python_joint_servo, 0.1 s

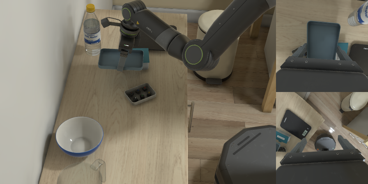R joints 56 -18 63 -5 -116 24, 599 25 277, 0 0 -100, 0 -100 0, 110. L joints 12 34 83 25 -87 45, 498 481 93, 14 15 -98, 72 -70 0, 99. Torso joints 793. Camera -496 1286 1172, 53 -48 -70, -65 -76 2
right.servo_j([0.972, -0.316, 1.095, -0.094, -2.024, 0.420])
right.gripper.move(0.110)
left.servo_j([0.218, 0.602, 1.440, 0.444, -1.522, 0.778])
left.gripper.move(0.099)
torso.move(0.793)

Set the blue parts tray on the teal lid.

right.servo_j([0.971, -0.317, 1.096, -0.096, -2.024, 0.420])
left.servo_j([0.248, 0.516, 1.461, 0.349, -1.579, 0.866])
left.gripper.move(0.088)
